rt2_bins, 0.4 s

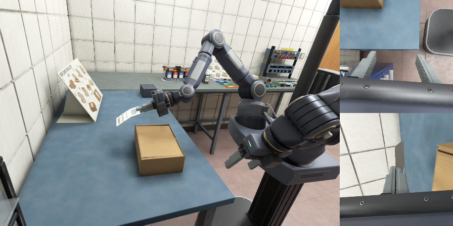R 674 -105 173, 94 3 -34, -34 -1 -94, 0. L 417 286 182, 17 -42 -89, -98 -3 -17, 72. Base. Camera 742 639 516, -24 -87 -42, -97 22 10

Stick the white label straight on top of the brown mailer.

0 127 129 128 128 128 128 255 128 129 128 128 128 128 88 60 169 128
